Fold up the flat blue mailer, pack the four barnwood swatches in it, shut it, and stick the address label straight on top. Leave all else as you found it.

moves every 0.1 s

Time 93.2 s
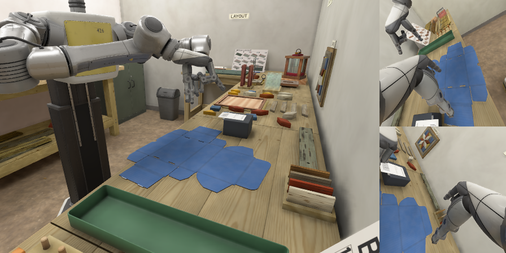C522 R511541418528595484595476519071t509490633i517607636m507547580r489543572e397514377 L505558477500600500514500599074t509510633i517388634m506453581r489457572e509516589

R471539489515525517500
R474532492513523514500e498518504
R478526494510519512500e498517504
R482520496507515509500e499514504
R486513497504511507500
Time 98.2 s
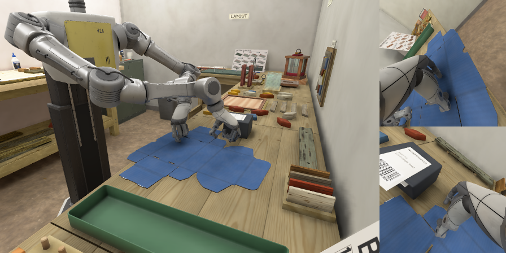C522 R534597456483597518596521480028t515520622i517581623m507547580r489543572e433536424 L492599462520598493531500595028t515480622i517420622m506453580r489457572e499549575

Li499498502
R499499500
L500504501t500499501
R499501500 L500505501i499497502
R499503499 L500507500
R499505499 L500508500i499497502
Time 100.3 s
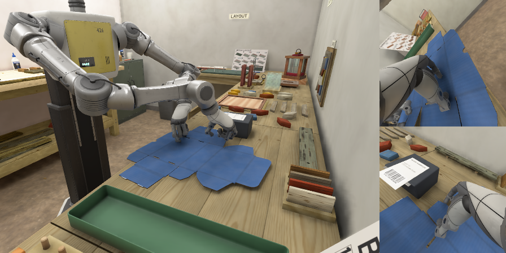C522 R530593456488591539597519486030t515520622i517585625m507547580r489543572e426540416 L492599462520598493532500595027t515480622i517420623m506453580r489457572e499548575

R491489488517501497500i501490498
R491491488516500497500 Li498491503
R493496492510500498500i500489497
R497500496i500488497
R504501498i501488497 Li498490503
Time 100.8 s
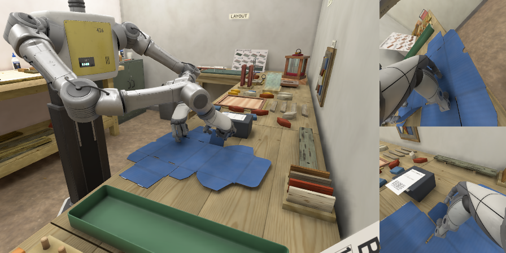C522 R528589452492583555598517489029t515520622i516583624m507547580r489543572e420543410 L492599462520598493532500595027t515480622i517420623m506453580r489457572e499548575

R509503498500499501500i501488497 Lt500498501
R511507503495496501500 Li498490503
R510511509490492502500 Li498489503
R508515513487489502500i499505502
R505516512486489502500i499508502
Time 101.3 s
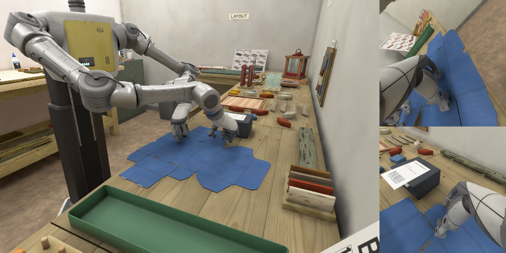C522 R533596456483590540598519499025t515520622i517576622m507547580r489543572e429538418 L492599462520598493532501595027t515480622i517420623m506453580r489457572e499548575

R502510506491493501500 Li498489503
Li498489503
L499511499501499500500i498489503
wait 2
Li498488503
hold
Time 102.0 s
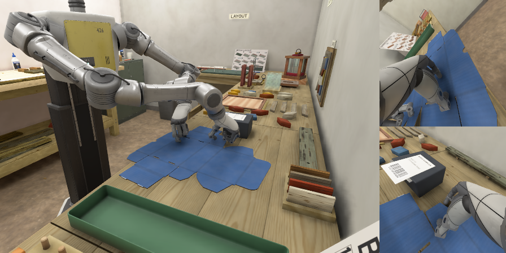C522 R533597456481592534598519502028t515520622i517581623m507547580r489543572e431537422 L492599462520598493532501595027t515480622i517419623m506453580r489457572e499549575

R500501499
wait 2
Lt500499501
Li498488503
R497500501
R493501503
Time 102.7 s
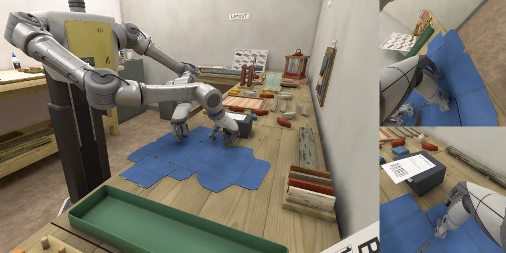C522 R533598457481592534598519502028t515520622i517581623m507547580r489543572e431537422 L492599462520598492532501595027t515480622i517419623m506453580r489457572e499549576

R490501504
R489500505 Li498487503
R489495503498496500500
R491486498495488500500
R492480492492483500500i500501500
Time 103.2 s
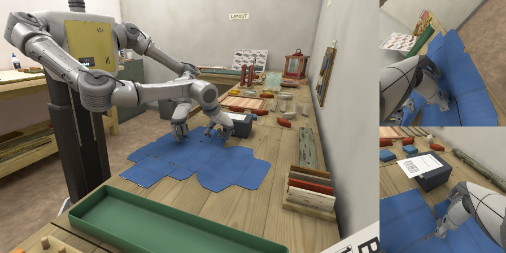C522 R528594458478594527597519512028t515520622i517581623m507547580r489543572e428537417 L492599462520598492531501595028t515480622i516419623m506453580r489457572e499549576

R490480488490481500500
R489483484488481500500e505478489
R489486482487481500500i500499500e505478490
R489490480490485502500
R488494480494492504500
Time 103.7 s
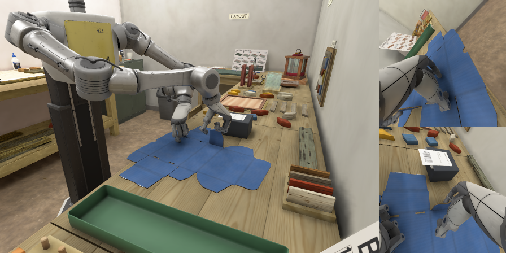C522 R522587449473596501590525537029t515520622i517583623m507547580r489543572e430527411 L492599462520598492531501595028t515480622i516419623m506453580r489457572e499549576

R487499479497497504500 Lt500500501
R488504480498499504500i499498500
R489509481498500504500
R490513484499500504500
R491517487499500503500i500498500
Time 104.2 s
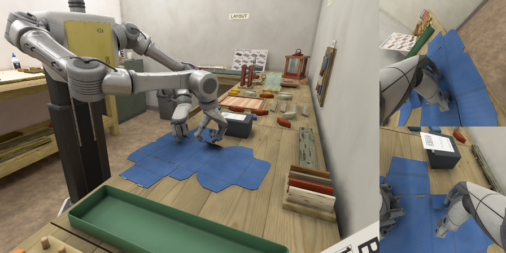C522 R516591438466594495586533538028t515520622i516581623m507547580r489543572e427527407 L492599462520598492531501595028t515480622i516419623m506453580r489457572e499549576

R493520489
R497508496
R503484506 Lt500500502
R510469515i499501500
R514468522
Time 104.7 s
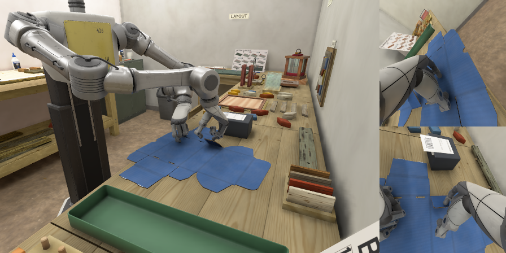C522 R517586441466594495586534538028t515520622i517580623m507547580r489543572e428526408 L492599462520598492531501595028t515480622i516418623m506453580r489457572e498549576

R513477511i500502500
R508490487501500499500i500501500
R498500468502500495500e487500482
R484505457503500489500e467510461
R474507454503501486500 L499507499
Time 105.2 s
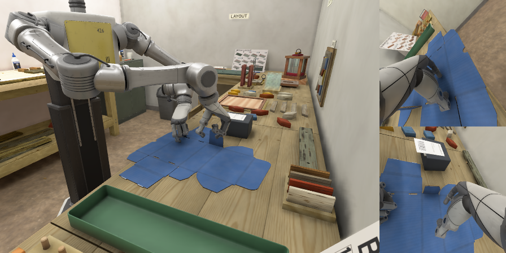C522 R517583429476597497589523538028t515520622i517581624m507547580r489543572e424524402 L492599462520598493531501595028t515480622i516417623m506453580r489457572e499549575

R470507455503501486500 L499502500
R469507456504501486500 L503494496501495503500i499490503
R468506457504500486500 L508486489500486507500t500496499i501506500m500500499r500500499
R467506458503500486500 L512483482499479510500t501487496i504523494m500500497r500500497
R466506458503501485500 L515487478499477511500t502477492i505533488m500500496
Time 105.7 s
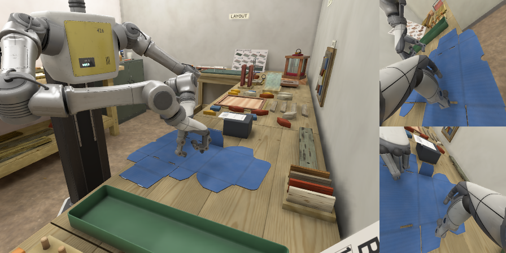C522 R502587406503600503592496538028t515520622i517581624m507547580r489543572e393534382 L496594456509600496509503600016t516472621i518426622m506453578r489457570e498550572

R470512462503501487500 L518494476499476511500t502474491i505528487r500500497
R476523468503500491500 L520498476499475511500t498513502i498487503m500500503r500500502
R485523479502500495500 L522501478499476512500i496478508m500500502
R494512492 L524503479499476512500m500500503
L528505480499479509500m500499501
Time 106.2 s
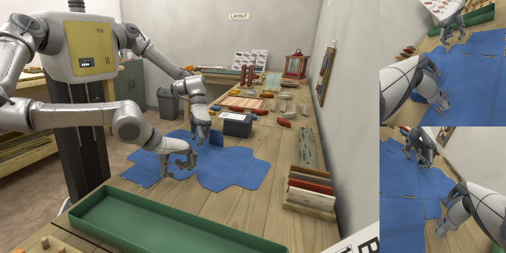C522 R493595394515599507591484537028t515520622i517581624m507547580r489543572e376539378 L507594443487599494464501593027t515479622i517419623m507454579r489457571e495556559

R499499502 L533508478499486505500
L528508482499493502500
L514503492499497500500
L503500499
hold
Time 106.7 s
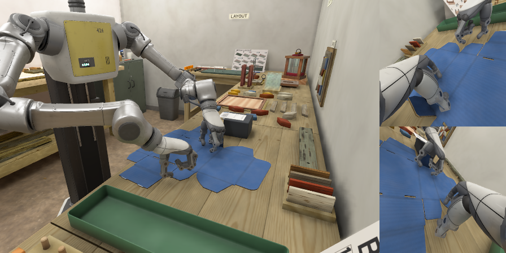C522 R493595394515599506592484537028t515520622i517581624m507547580r489543572e376539378 L517597437484598492454500589029t515480622i516419623m507453580r489457571e494556550

hold
hold
L500500501
R500499502 L501500502
hold
hold
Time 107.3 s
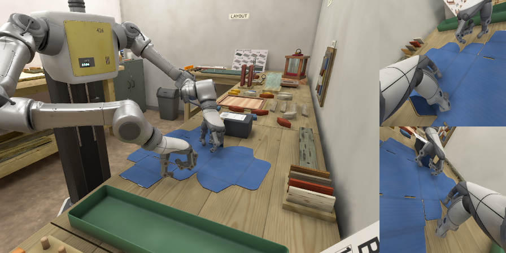C522 R493595394515599506592484537028t515520622i517581624m507547580r489543572e376539378 L517597437485598492454500589029t515480622i516419623m507453580r489457571e494556550

hold
R499505502 L499505501
R500510503499500500500 L499511501
R500510503e504502502 L499511501
R500507503 L499508501
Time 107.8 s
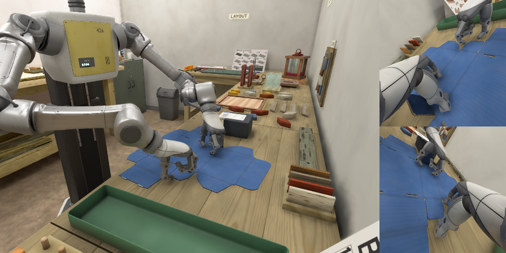C522 R493599395515599506591484537028t515520622i517581624m507547580r489543572e377540379 L517599437485599492454501589029t515481622i517419623m507453580r489457571e493557550

R502503504 L499508502t500499501
R505501507
R505501507
R503501506 Li500500501
Rt501503500 Lt500499502
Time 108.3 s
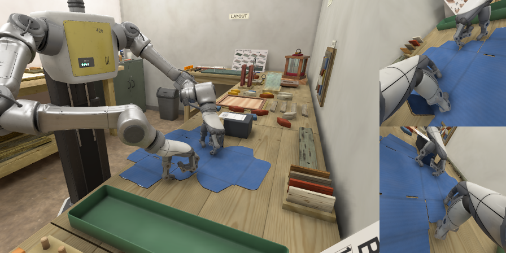C522 R495599397514599505592485537031t514516622i517581624m507547580r489543572e379541380 L517600437485599492454501589029t515481621i517419623m507453580r489457571e493557550

R501501504t501505500 L499508501
R501498504 Lt500498502
R501493505t501507500 Li500499502
R502486506t501508500 Lt500498503
R504480508501501499500t502509500 Lt500497503
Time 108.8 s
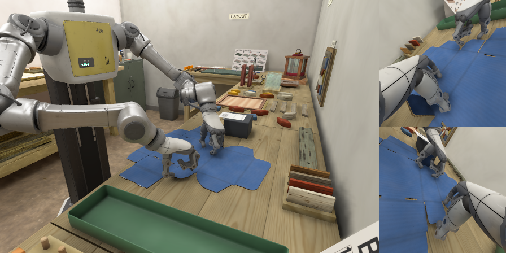C522 R495596397514599505591485538033t514515623i517581624m507547580r489543572e379540379 L517599437485599492454501589029t515481622i517420623m507453580r489457571e493557550

R506478513502501496500t502510499
R508478517504501493500t502512498
R511482518508507491500t502512498 Lt500497502i499498501
R513487518511513491500t502512499
R515495519513517493500t502511499
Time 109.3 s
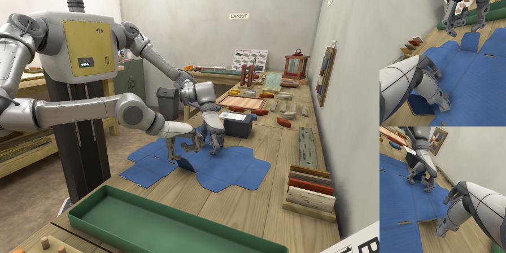C522 R499585403525596511592473529027t515521621i517581624m507547580r489543572e377544381 L517599437485599492455500589028t515480622i517419624m507453580r489457571e493557550

R516500518513519497500t501505500
R515504517512520501500t500501500
R515509516511519504500t500499500
R514515515507515507500t500497500 Li499498500
R512520514504511509500t499496500
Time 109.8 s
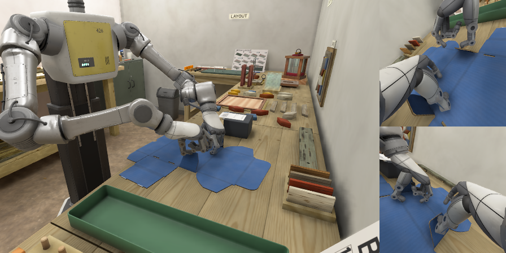C522 R508589414528593523596473489021t516526621i517581624m507547580r489543572e382561396 L517599437485599492455500589028t515480622i516419624m507453580r489457571e494557550

R510524511502505508500t499495501
R506522507500501506500t499495501 L499508501
R500502499500500504500t499496501 L499501501
R495481493t499497501 L496492503
R490472486t500497500 L484483514499501499500t500499501
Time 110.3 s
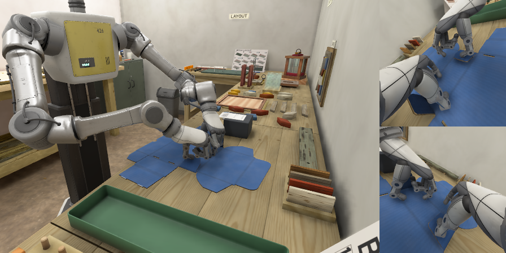C522 R510593415520595523597484485027t515521622i517581624m507547580r489543572e387561398 L517598438485599493454500589027t515478624i516417624m507453580r489457571e494557551

R485471481 L470478528498504498500t500501499i500501500
R477471480t500499500 L462482537498508497500t500502498e499502540
R470474480499499500500t500501500 L461488540497511495500e498500544
R461485485499497500500 L467494545497513494500e496498549
R455496492498495500500 L475497550497514494500
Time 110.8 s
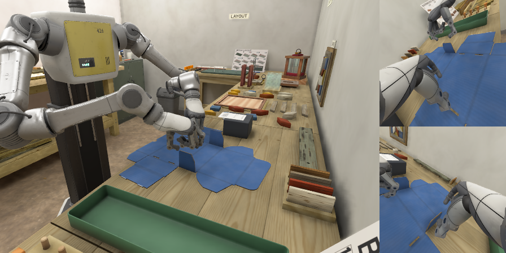C522 R496580405520595522598483486028t515520622i517581624m507547580r489543572e374555388 L500591457492599489469508595028t515480622i516418624m507453580r489457571e492558574

R452504502496491500500 L484499553497514495500
R452507511493487500500 L491502554497513495500
R454510519492485500500 L495510551497513495500
R456513524493485500500 L497517544498513495500
R456514525493485500500 L499512526499508497500
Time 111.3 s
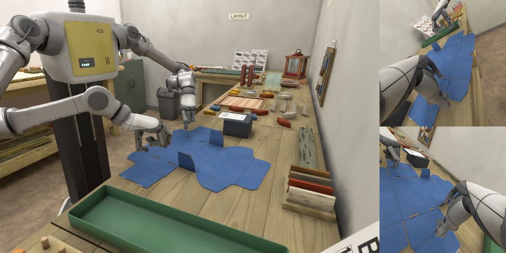C522 R470584411517597514598481511028t515520622i517581624m507547580r489543572e352553383 L495594484500599484494516599029t515480622i516418624m507453580r489457571e487549604

R457516525492484500500 L500504509
R462523523493484500500
R469528519494486501500
R481520512496491501500
hold
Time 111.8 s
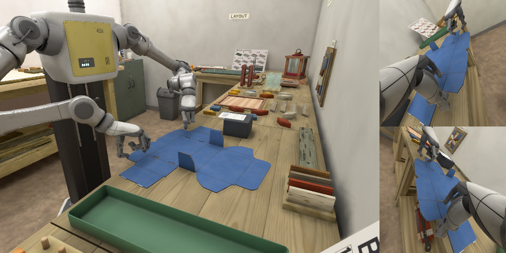C522 R453595421515599505592484536028t515520622i517581624m507547580r489543572e339552383 L495595486500599484496516599029t515480622i516418624m507453580r489457571e487547606

hold
R500500500500500500500
hold
R499499501
hold
hold
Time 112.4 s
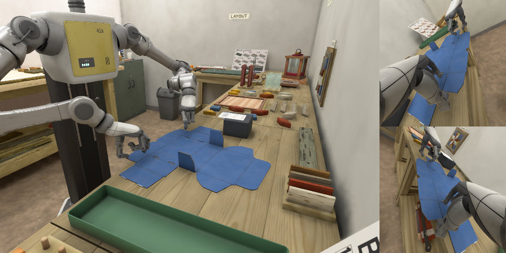C522 R453595421515599505592484537028t515520622i517581624m507547580r489543572e339551383 L495595486500599484496516599029t515480622i516418624m507453580r489457571e487547606

R499505501 L498505500
R499510502 L497510499500501499500
R499511502 L498510499
R500508502 L498507499
R502504505500501500500 L497504497
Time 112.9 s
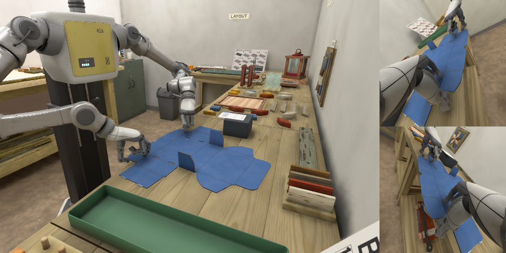C522 R453600422515599505592484537028t515520622i517581624m507547580r489543572e338554385 L495599485501599484497516599029t515480622i516418624m507453580r489457571e486550605

R503500507 L495502494
R503499506 L495501494
R503500504 L495501496t500499501
R501500503 L496502497
R500499503t501505500 L496502499499500501500t501495501
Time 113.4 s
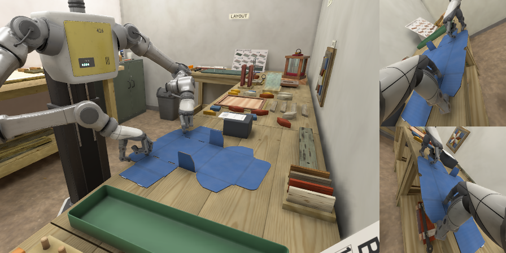C522 R454599424514599505592485536032t514516622i517581624m507547580r489543572e340556386 L494599483501599485498515599033t514484622i516418624m507453580r489457571e486551603

R500496502t501506500 L497498499t501494501
R500491503t501507500 L497493499t501493501
R501485504t501507499 L496487497t501492500
R503480507501500499500t502508499 L494481495t501491499
R505478511502500496500t502509499 L492477491495500500500t502489499
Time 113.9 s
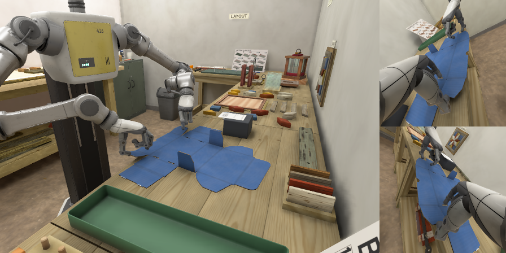C522 R455593425515599506592484536034t514514623i517581624m507547580r489543572e342554384 L492593482501599484498516599035t513486624i516418624m507453580r489457571e488550603

R507478514504501492500t502511499 L489477487491499500500t502488498
R509481517508506490500t502513498 L488481484488493503500t503485498
R512487518511512491500t502514499 L487488481487487507500t503483498
R514496518513517494500t502512499 L488496479489483509500t502485499
R515500516513520497500t501506500 L491501479492480511500
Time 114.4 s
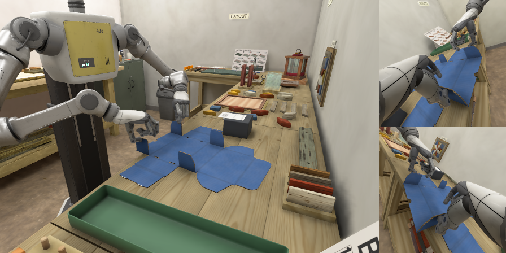C522 R462585434530594517594468514021t516527621i517581624m507547580r489543572e342566394 L487585472497594466477533592021t516472621i516418624m507453580r489457571e478562599

R514503516512520501500t500502500 L491503481496480512500t500497500
R513508517511519504500t500499501 L490508481500481512500t500501500
R513514516507515507500t500498501 L490514482504485510500t499503500
R512519514504511508500t499496501 L491519484506489507500t499504500
R509523511502505508500t499496500 L493523487506495504500t499505500
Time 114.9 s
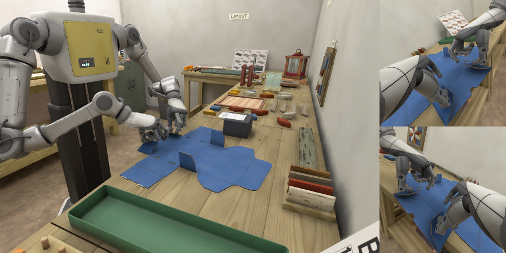C522 R469593442525594523596478484023t516525622i517581624m507547580r489543572e351582415 L482593463489594468447522582023t516474621i516418624m507453580r489457571e464580583

R505521508500500507500t499495500 L495521492506499503500t499505501
R500501500t499496500 L499503500t499505501
R495480493500500501500t499496500 L504482507t499504501
R489472486 L507474513t499504500
R485473480 L509475517
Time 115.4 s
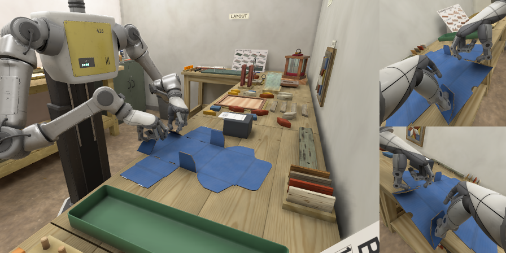C522 R466588439520595523597483484028t515520622i517581624m507547580r489543572e353580411 L484589465487595472447517583029t515480622i516418624m507453580r489457571e467578582

R484473473500499500500 L513472520t500501500
R484475467499496499500 L514468518501502500500t500499500
R488484465496488499500 L510475500503509498500
R491495464494480499500t500501500 L507486480504517495500
R492500463494476499500 L506492469505521494500
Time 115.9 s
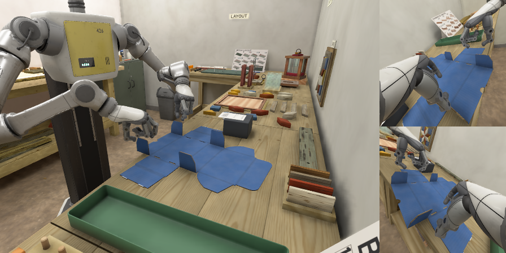C522 R460580420517596521598482507028t515520622i517581624m507547580r489543572e345564393 L490578465487597478463516592029t515480622i516418624m507453580r489457571e481567583

R492502463494476498500 L506494468506521493500
R493503463493476498500 L506497468505521493500
R494507465493476498500 L506500469505521494500
R497513467493476498500 L508504470505521494500
R501520470493476498500 L509507470505521494500
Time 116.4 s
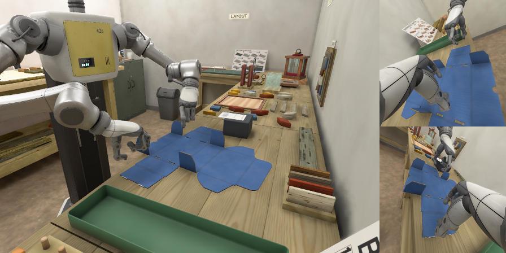C522 R457584402512598515586482548028t515520622i517581624m507547580r489543572e343542377 L494578450493599492500508600029t515480622i516418624m507453580r489457571e498552564

R505527474494479498500 L508509470505521493500
R507529478495483498500 L507508473504520494500
R505518488497490499500 L504504484502512496500
R501505498499496500500 L501500496
hold
